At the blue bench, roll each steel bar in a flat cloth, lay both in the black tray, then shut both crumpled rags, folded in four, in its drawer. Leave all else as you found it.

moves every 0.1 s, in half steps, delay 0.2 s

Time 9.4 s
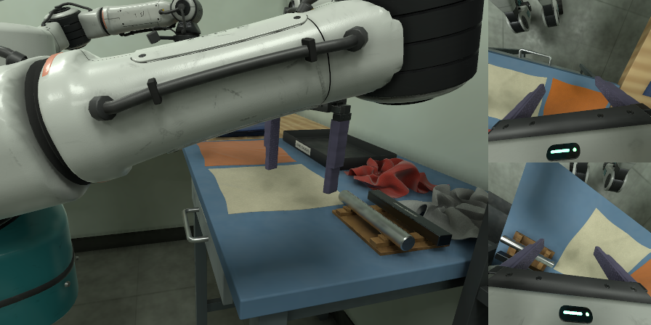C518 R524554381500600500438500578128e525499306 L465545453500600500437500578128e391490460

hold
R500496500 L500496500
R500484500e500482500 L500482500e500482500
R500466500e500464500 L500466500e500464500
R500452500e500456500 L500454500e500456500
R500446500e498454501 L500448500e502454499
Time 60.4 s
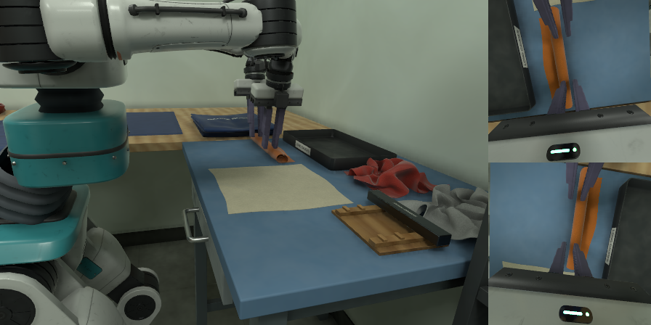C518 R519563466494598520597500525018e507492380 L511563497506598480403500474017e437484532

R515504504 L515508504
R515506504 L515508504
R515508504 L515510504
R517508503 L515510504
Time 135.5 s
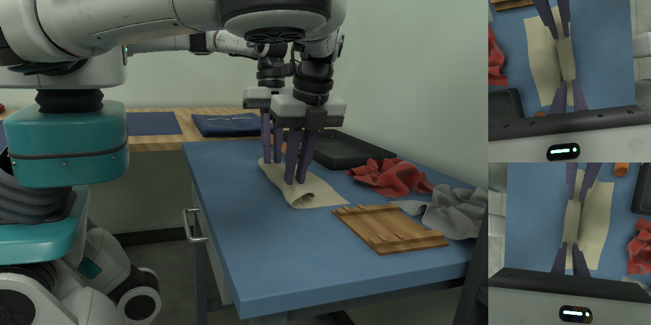C518 R525563400494598520597500526014e503489316 L517563430505598480403500475014e467491502

R497490499500500500504 L496490498500500500490
R492494498 L492494498e498488501
R486498497 L486498497500500500497
R483500497 L485500496
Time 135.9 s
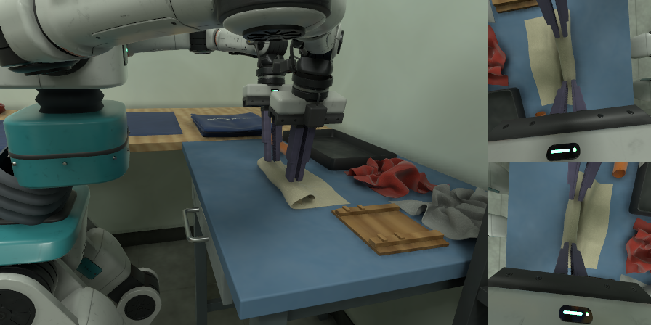C518 R525561400495598520597500526007e503488315 L517561430505598480403500475010e467489502

R485502496 L486502497
R491506497 L492504498
R497508499498500501503 L497508499
R500510500498500501503 L499510498
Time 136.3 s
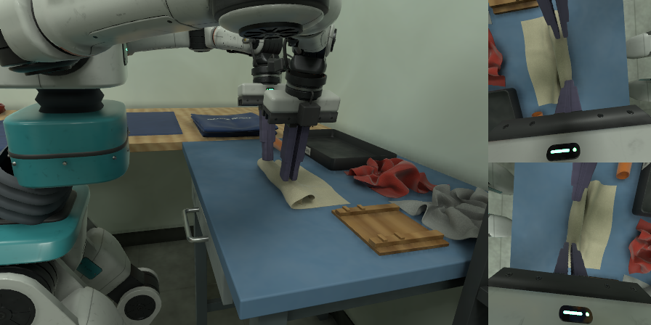C518 R522561399495598521597500526007e502488314 L514561429505598480403500475000e466489503

R500508500500500500503 L499510498
R500506500500500500503
R500502500
hold
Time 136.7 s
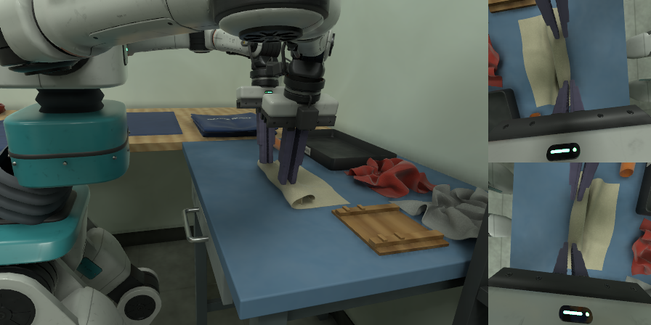C518 R522563399495598520597500526009e502489314 L513563429505598480403500475004e466489502

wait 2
R500502500500500500503
R500502500500500500503
R500502500500500500503
R500502500500500500503
R503500501500500500496 L503502501
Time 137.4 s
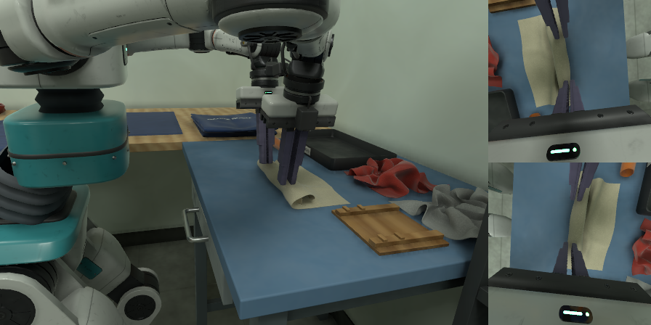C518 R521563399495598520597500526011e502489315 L513563429505598480403500475004e466489502

R507500503 L507502503
R509502503 L509504503
R512502504 L512504504
R514502503 L515502504
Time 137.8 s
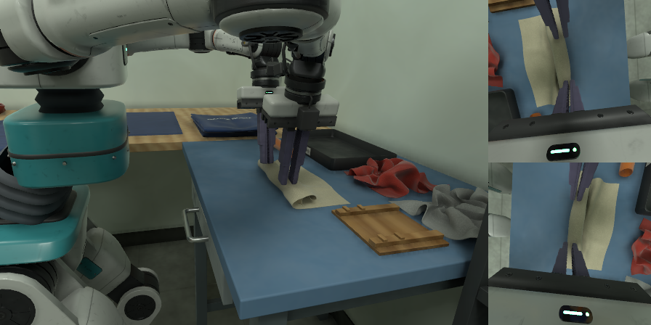C518 R523563399495598520597500525003e503489315 L514563429505598480403500475004e466490502

R515502504 L515502504
R515502504e504494509 L515504504
R517502503 L517504503
R517500503 L518502505
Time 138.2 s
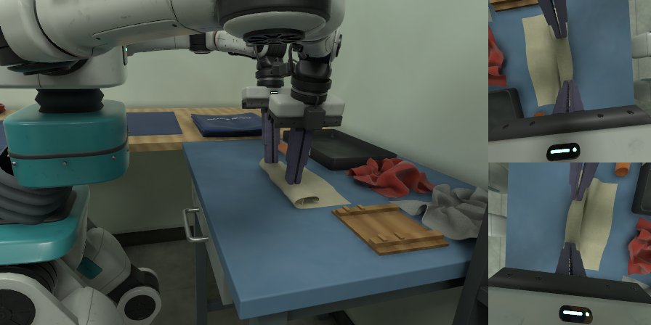C518 R526563400495598520597500526003e504489317 L517563430505598480403500475004e467490501

R515502504 L517502503
R515502504 L515504504
R515500504 L515502504
R512502504 L512502504
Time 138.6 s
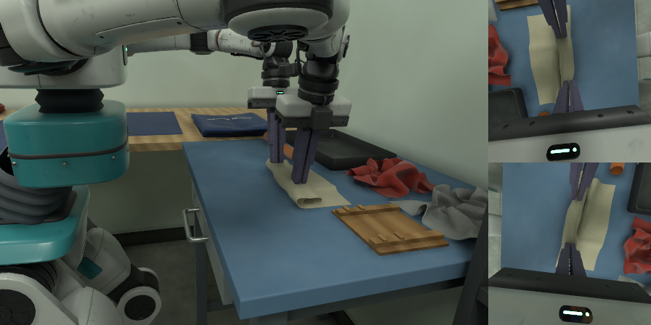C518 R529563401495598520597500526003e504489318 L521563431505598480403500475004e468491500

R508502502 L509504503
R506500501
hold
L503502501
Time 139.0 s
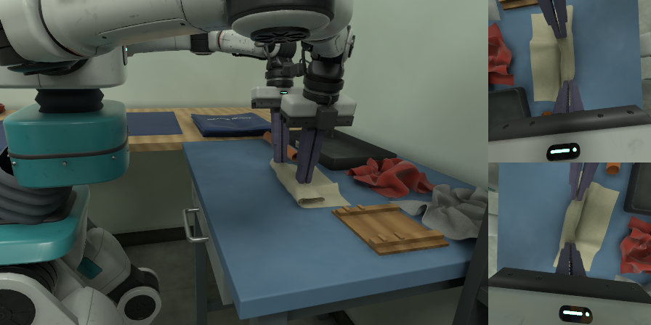C518 R531563401495598520597500526003e505489320 L522563431505598480403500475004e468491499

hold
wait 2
R500494500500502500506 L501496502
R500488500500502500511 L498490504
R500486500497502499500 L496486505
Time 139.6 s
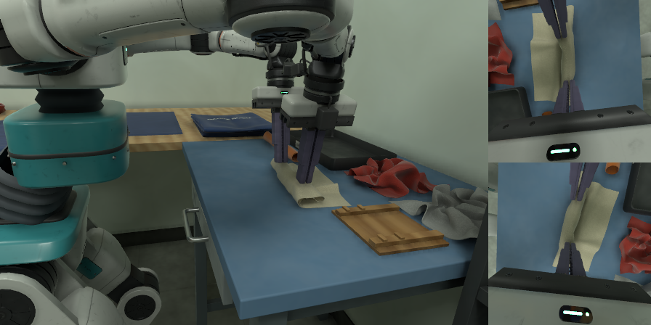C518 R531563401495598520597500525003e505488319 L523563432505598480403500475004e468491499

R498486501497502499519 L496486508499500498500
R499490506496504501500 L491488516
R497496509493506500510 L484490523499500498504
R492500517489506498500 L476492533499500496500
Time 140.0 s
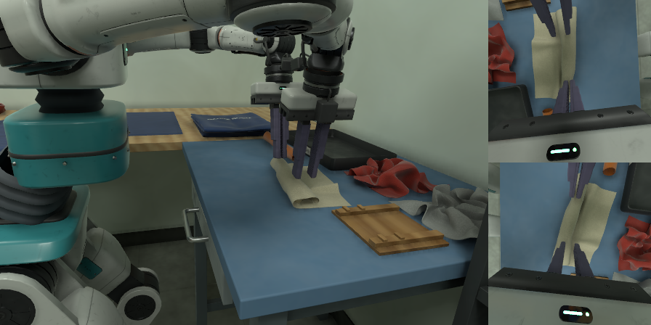C518 R530560402495598517597501522031e505487321 L521560434506598480403500475004e467489502

R491500526488508496511 L473494542500500493505
R490498531486508497500 L468494548500500493500
R490498531486508497508 L464494553500500493503
R491500530489508498500 L463496549499500491500
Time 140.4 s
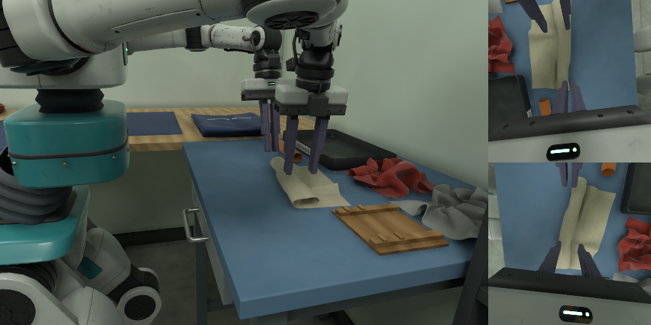C518 R529560407498600509598501518043e508484330 L516558442510597480403505474009e460488513

R492500527491508497503 L465498545499500491500
R494500523492506498500 L469498536502500492500
R494500516494502499500 L472498526503500493505
R497506509 L475500517504500492500e475490520
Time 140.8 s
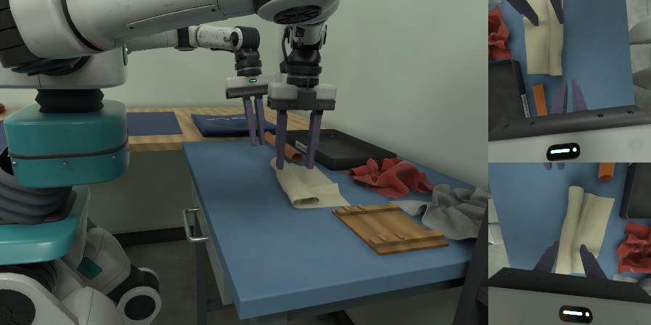C518 R527560413499600500599500512054e510482340 L507557453518596480404513474017e449488524

R501512504 L478502510503500491500e478490515
R499520503500500500500 L481502503503500491500
R498526501 L482502502504500492503
R500524500 L485502503504500492500
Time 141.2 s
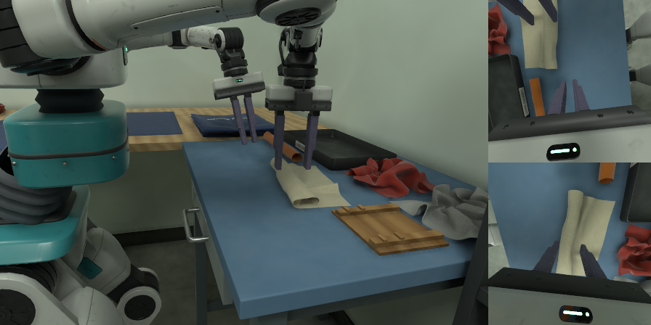C518 R527562414500600500599500512054e510483342 L503558454524595482405519475017e444486528

R500518500 L488502501504500495500
R500510500 L493500500
hold
hold
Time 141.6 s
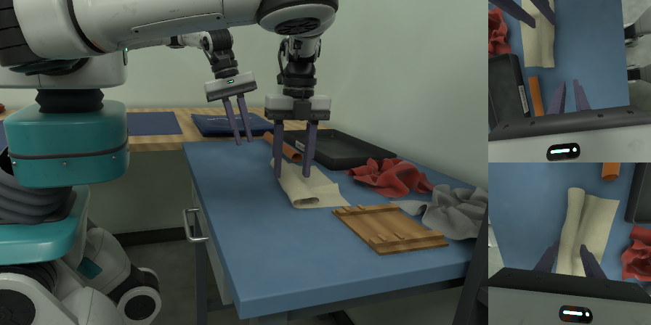C518 R527566414500600500599500512054e511485342 L501558455528595485406524475020e443486529

hold
R500500500500500500496
hold
hold
L500500500499500498500
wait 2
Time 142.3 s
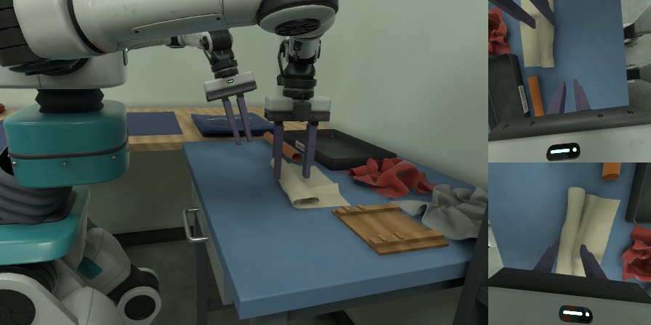C518 R527566414500600500599500512050e511485342 L501558455528595484406524475020e442486529

R500500500500500500494
hold
hold
hold
